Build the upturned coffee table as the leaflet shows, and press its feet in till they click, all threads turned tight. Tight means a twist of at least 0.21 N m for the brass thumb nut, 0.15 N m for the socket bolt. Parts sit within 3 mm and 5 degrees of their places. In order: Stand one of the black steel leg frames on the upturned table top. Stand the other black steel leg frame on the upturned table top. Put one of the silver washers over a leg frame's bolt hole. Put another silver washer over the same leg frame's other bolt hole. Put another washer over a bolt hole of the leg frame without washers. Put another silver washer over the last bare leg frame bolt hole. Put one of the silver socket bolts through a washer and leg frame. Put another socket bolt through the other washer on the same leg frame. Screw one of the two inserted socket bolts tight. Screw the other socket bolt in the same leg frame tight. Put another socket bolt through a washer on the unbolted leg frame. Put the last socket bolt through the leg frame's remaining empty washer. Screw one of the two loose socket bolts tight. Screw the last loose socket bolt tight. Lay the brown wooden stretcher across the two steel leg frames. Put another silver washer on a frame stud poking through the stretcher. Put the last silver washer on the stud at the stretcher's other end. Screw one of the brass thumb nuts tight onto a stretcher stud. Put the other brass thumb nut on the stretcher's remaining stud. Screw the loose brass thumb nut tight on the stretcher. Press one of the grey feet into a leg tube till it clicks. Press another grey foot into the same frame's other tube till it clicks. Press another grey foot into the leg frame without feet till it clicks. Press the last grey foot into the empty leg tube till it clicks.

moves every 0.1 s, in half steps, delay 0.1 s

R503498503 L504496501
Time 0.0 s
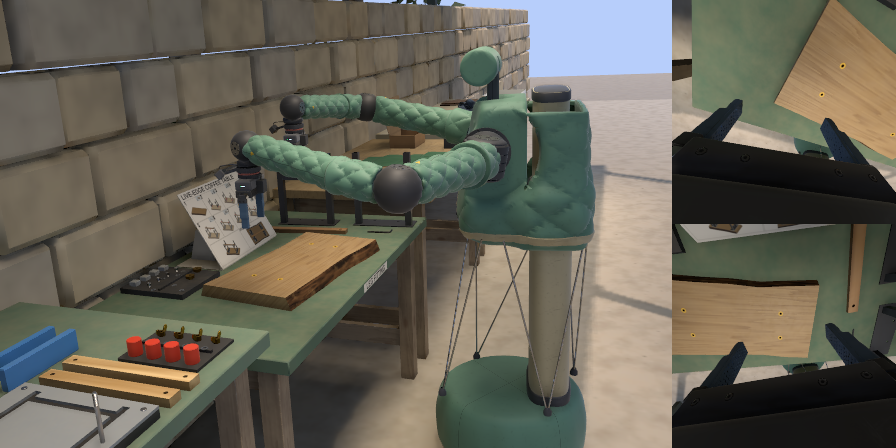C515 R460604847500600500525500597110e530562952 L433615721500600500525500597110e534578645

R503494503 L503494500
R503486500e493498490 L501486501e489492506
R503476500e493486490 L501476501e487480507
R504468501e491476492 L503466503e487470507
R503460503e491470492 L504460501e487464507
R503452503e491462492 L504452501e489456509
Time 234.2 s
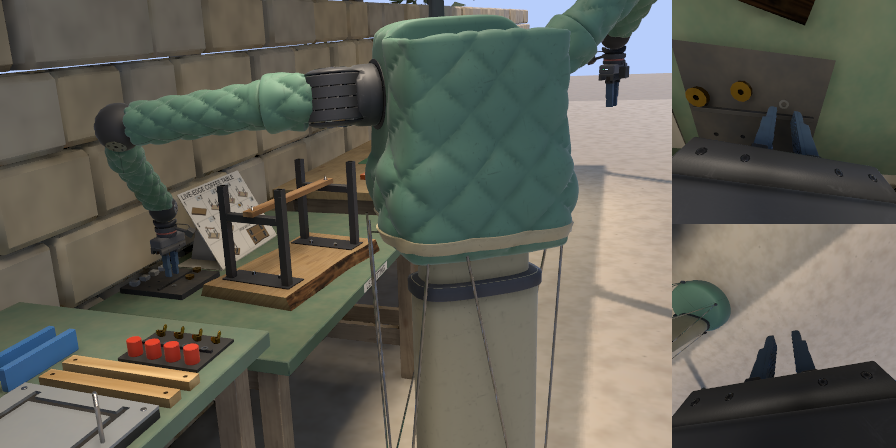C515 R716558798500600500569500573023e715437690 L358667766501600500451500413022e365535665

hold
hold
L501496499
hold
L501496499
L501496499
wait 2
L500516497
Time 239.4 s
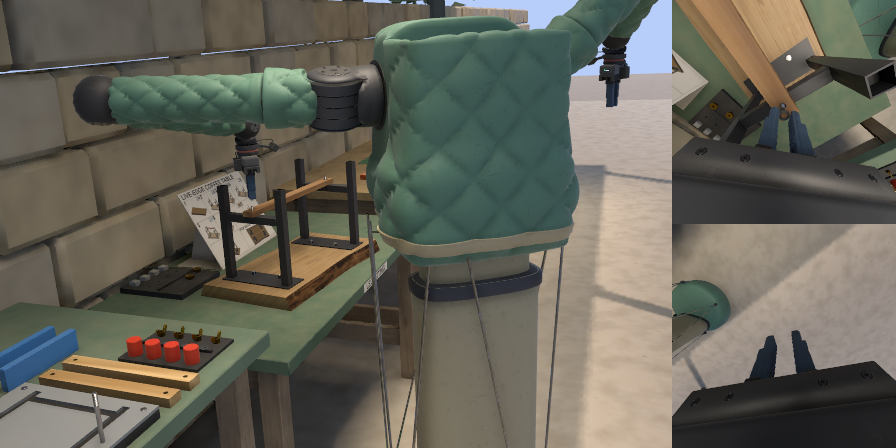C515 R717558798500600500569500573023e715437690 L430604748500600500527500404015e362518647

hold
L497498497
L497500497
hold
hold
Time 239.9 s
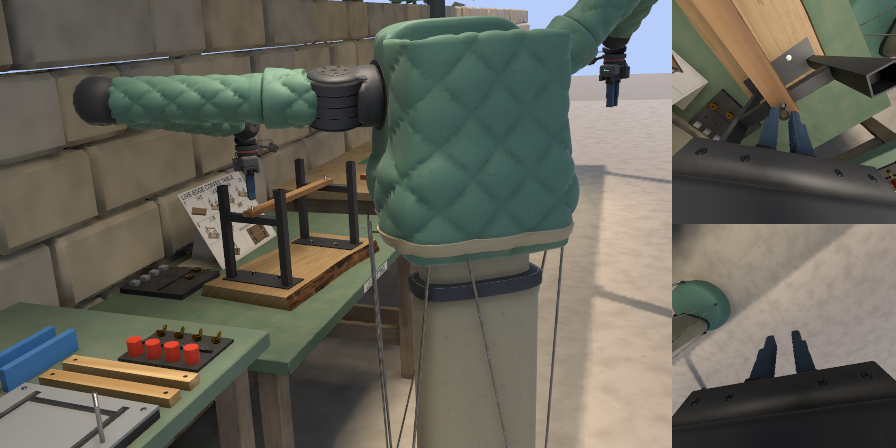C515 R717558798500600500569500573023e715437690 L430605748500600500527500404015e362518646

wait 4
L499498499
hold
L497504497
L496520499
L494526500
L496520499
L497510497
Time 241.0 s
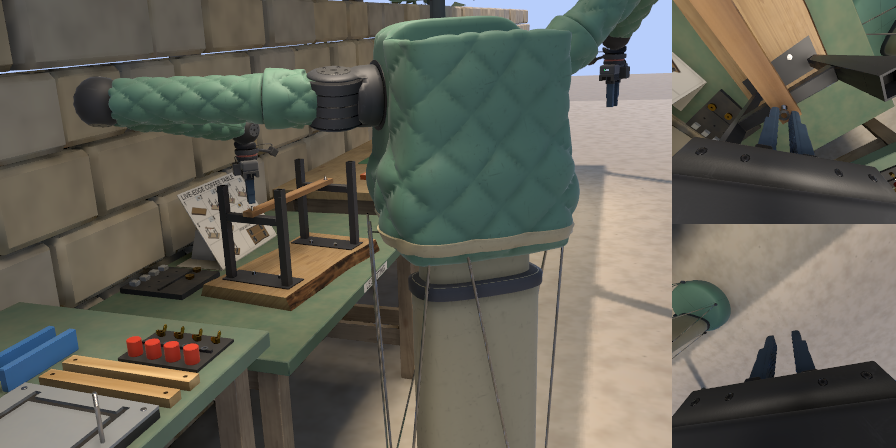C515 R717558798500600500569500573023e715437690 L429608748500600500527500404015e362519647

L500506497
L500504497
hold
L499504499
L499506499
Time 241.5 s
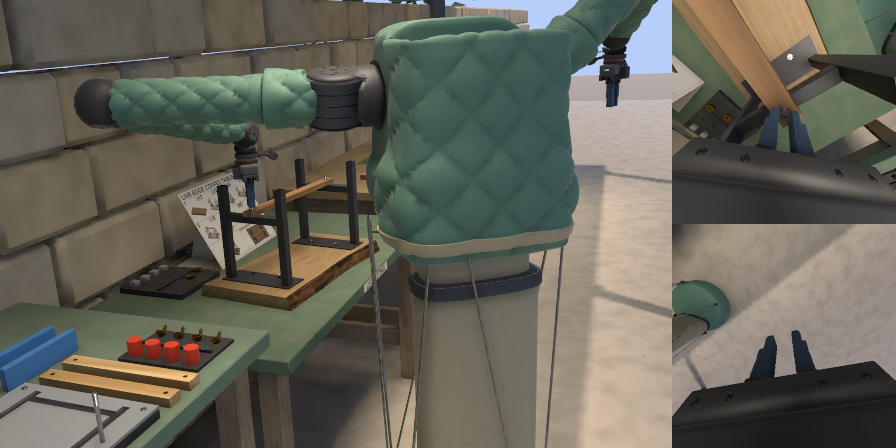C515 R717558798500600500569500573023e715437690 L429611748500600500527500404015e362520648

L499508499
L499506499
L500504497
hold
hold
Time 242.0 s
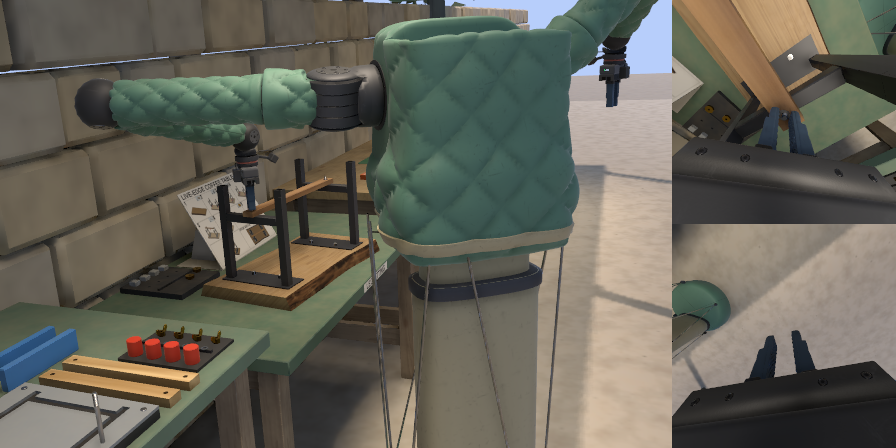C515 R717558799500600500569500573023e715437690 L429613748500600500527500404016e362520648

hold
L497498497500500500525
hold
hold
L500498497
L500492497
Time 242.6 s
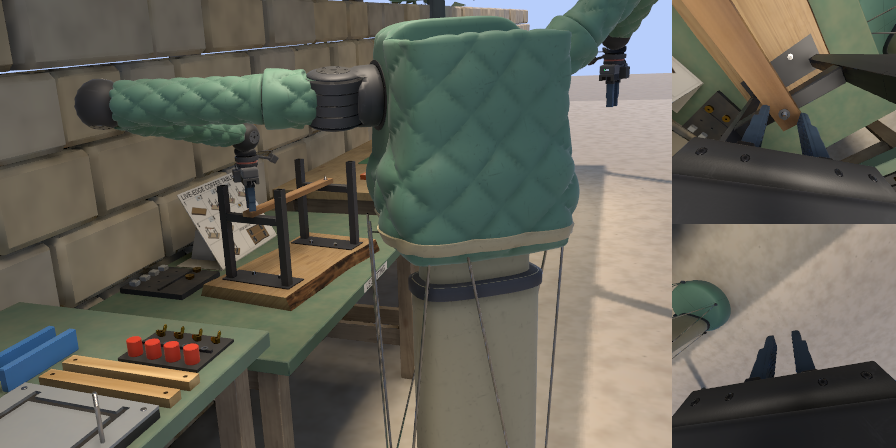C515 R717558798500600500569500573023e715437690 L429613748500600500527500404041e362520648

L500476497
L493468496501496501500
L483474489501486501500
L468484481500476500500
L457492478500468500500
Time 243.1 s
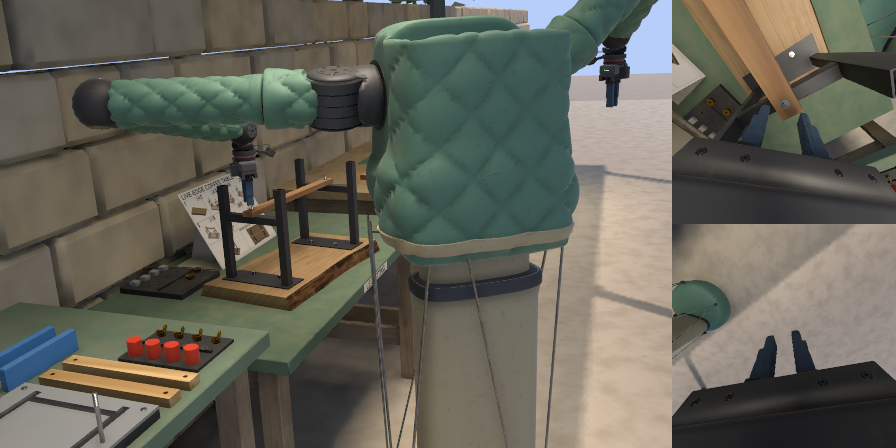C515 R717559799500600500569500573023e715437690 L427608747499600500533500406041e361520645

L451498478500464500500
L447504480500462500500e499502466
L444508483500462500500e498504468
L442512486500462500500e501506473
L442518488500462500500e500506477
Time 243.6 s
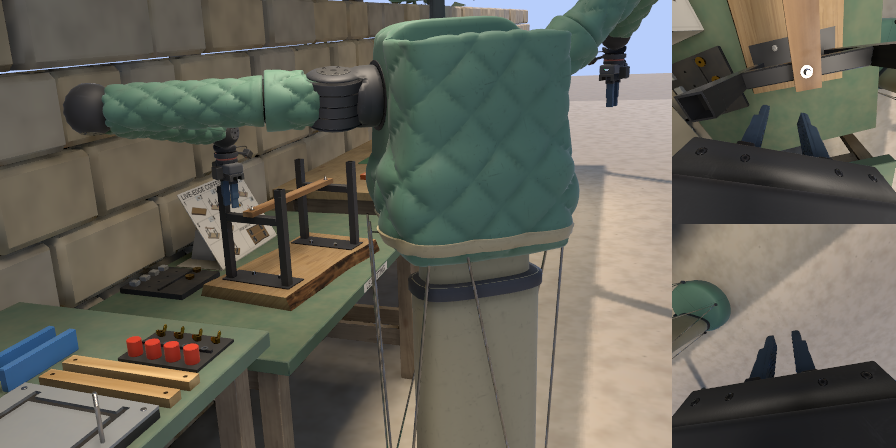C515 R717558798500600500569500573023e715437690 L412609742500600500565500424041e361522631

L438522496500464500500
L434528503500464500500
L429536510500462500500
L427546519500462500500
L426552528501464501500
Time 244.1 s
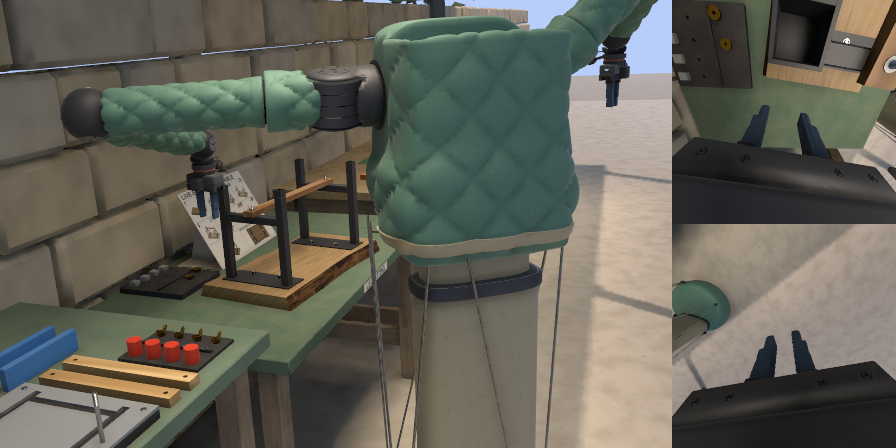C515 R717558798500600500569500573023e715437690 L394618744500600499587499451041e361524629

L427560535501462501500
L432564542501462501500e499500568
L440566548500462500500
L449564551501462501500
L459562549501464501500
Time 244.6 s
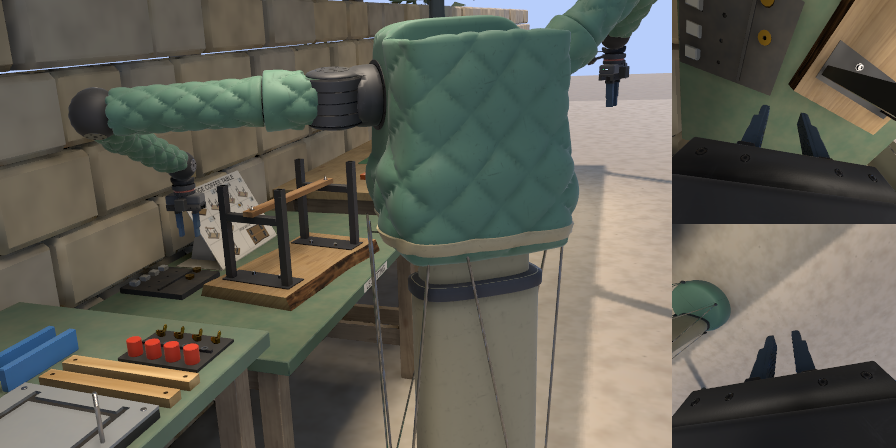C515 R716558799500600500569500573023e715437690 L377636756500600499599499483041e361525643

L467558549501464501500
L476556546500462500500
L481552543500462500500e513516576
L487550543501462501500e516516579
L490548543501462501500
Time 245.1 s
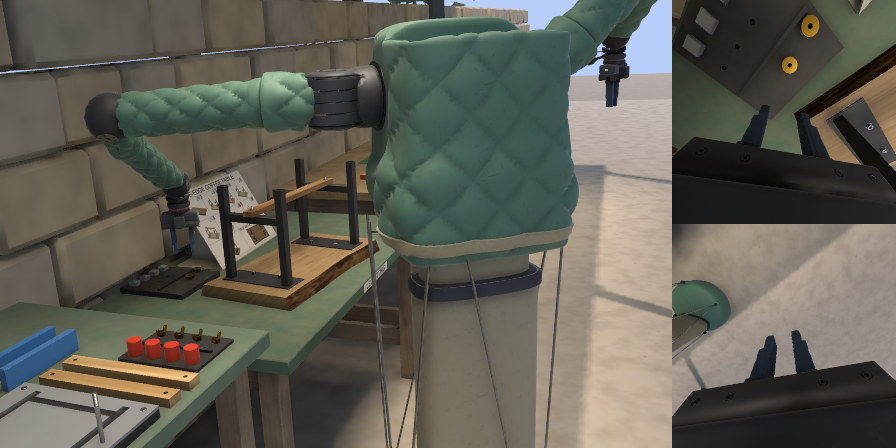C515 R716559798500600500569500573023e715438689 L370651768500600500598500518041e364529661

L494548541501462501500
L495552540501462501500
L498548537501466501500
L499544527500474500500
L500534517500482500500
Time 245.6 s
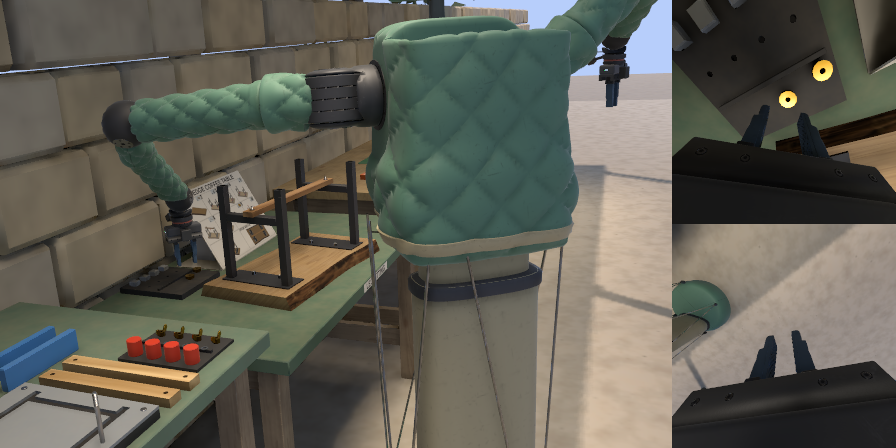C515 R717558799500600500569500573023e715437689 L369664778500600500589500546041e367535673

L500514506
hold
L500496497
hold
hold
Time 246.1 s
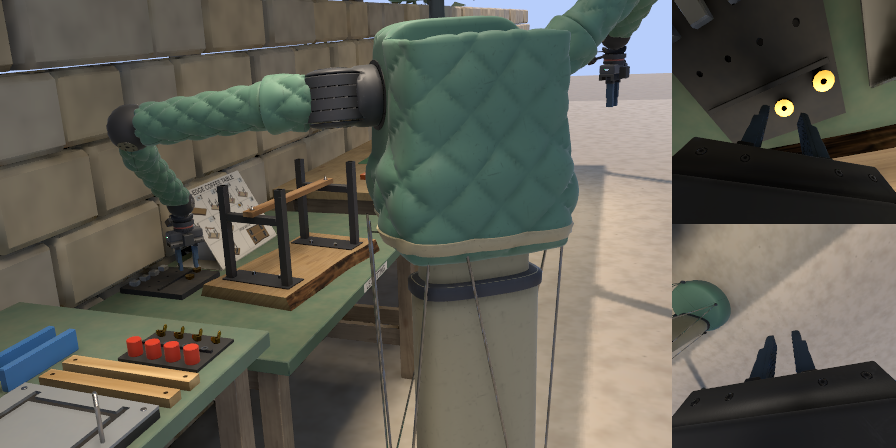C515 R717558798500600500569500573023e715437689 L369667780500600500586500551041e369538677

L500512497e509508525
L500528497
L500532497
L500528497
L500520497
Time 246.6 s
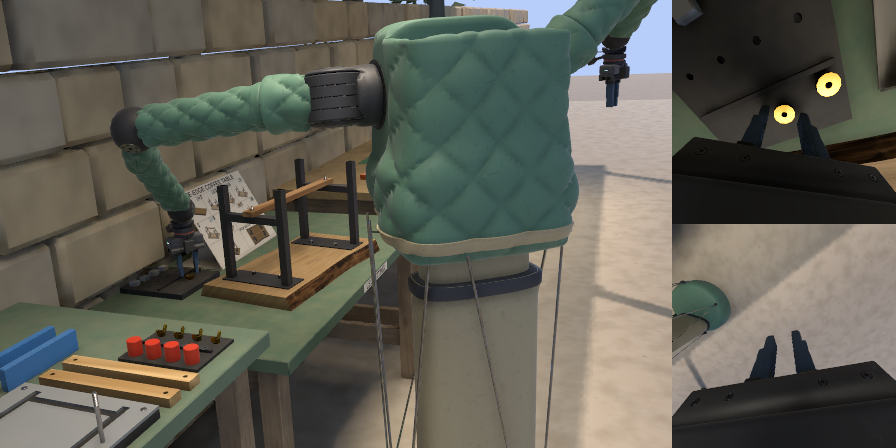C515 R717559799500600500569500573023e715437689 L369674780500600500586500551041e370540679

L500512497
L500504497
hold
hold
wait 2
L500498497500500500460
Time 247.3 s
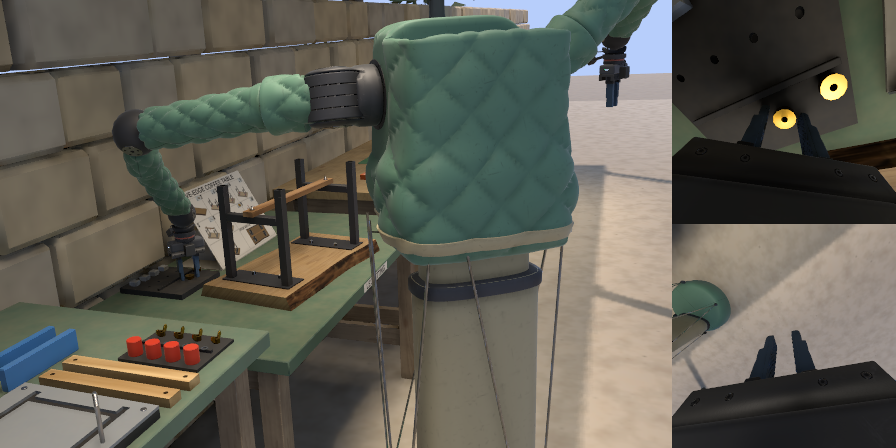C515 R717558798500600500569500573023e715437689 L369676779500600500586500550041e370541680

hold
hold
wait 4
L500496500
L501496499
hold
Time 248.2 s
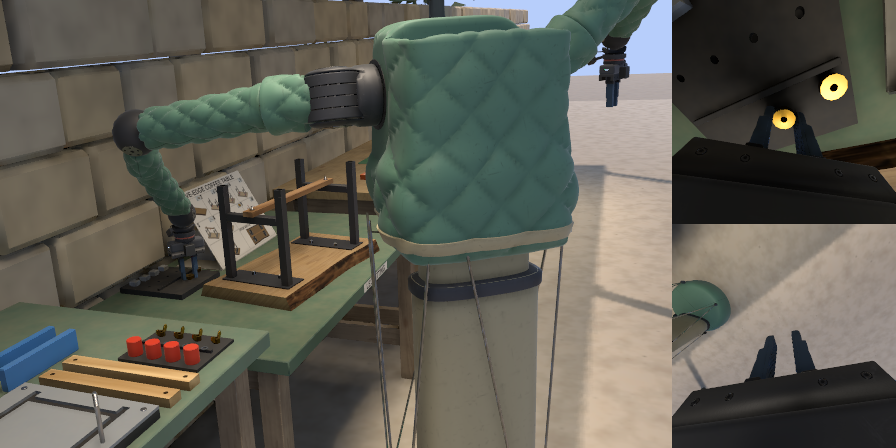C515 R717558798500600500569500573023e715437689 L369676779500600500586500550029e370541680

L500496497
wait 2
L500472497
L501444496
L504414487e487460476
L508400474e482454458
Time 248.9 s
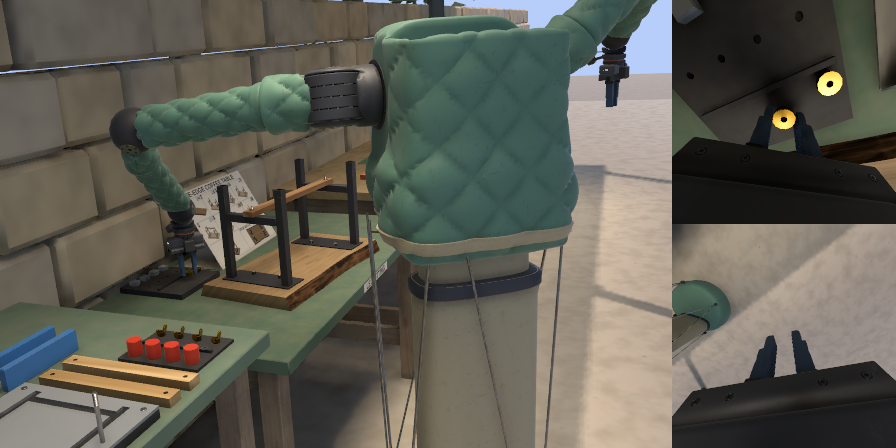C515 R716558799500600500569500573023e715437689 L369670779500600500586500551029e369539677

L510394460e479458441
L516402446e480462434
L520410436e481466424
L524414429e484474418
L528424422e487486415
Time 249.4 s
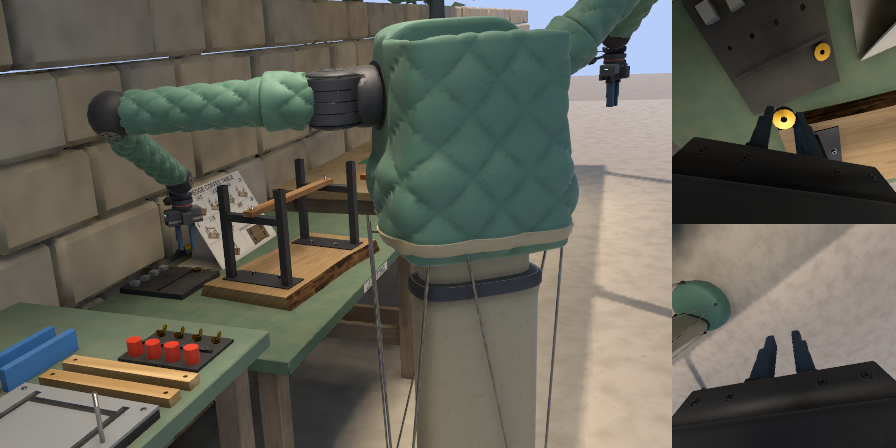C515 R717558798500600500569500573023e715438689 L373643766499600500586500550029e362526652

L532426420e488486414
L541428420e494492417
L549424428
L561424442
L573426459
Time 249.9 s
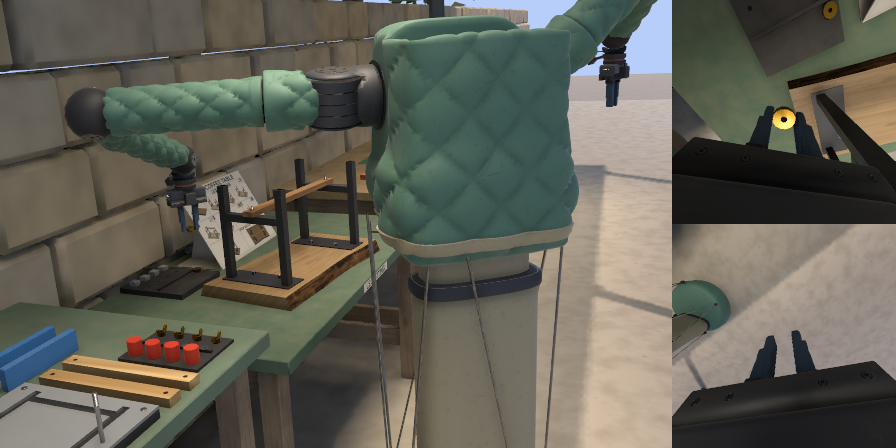C515 R717558798500600500569500573023e715437690 L382625748500600500586500551029e361524632

L587432481
L596442498
L602450512e501480551
L602456520
L604460525
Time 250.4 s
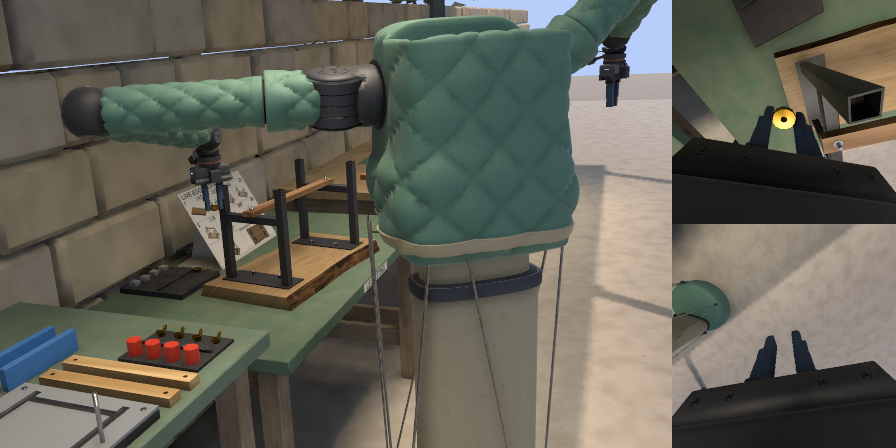C515 R717558799500600500569500573023e715438690 L407608745499600500586501551029e361521634

L600470523
L578486520
L553498514
L524502504e505492535
L507498498
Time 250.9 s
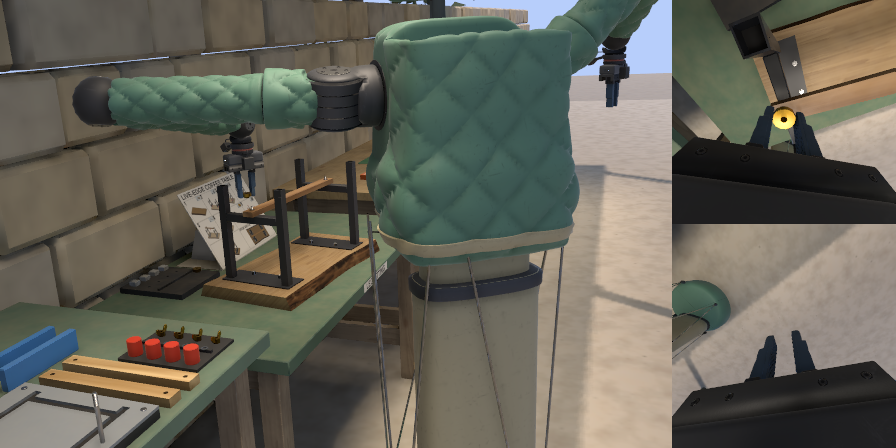C515 R717559799500600500569500573023e715437690 L428604751500600499586501551029e362518647

hold
L497498497
hold
hold
hold
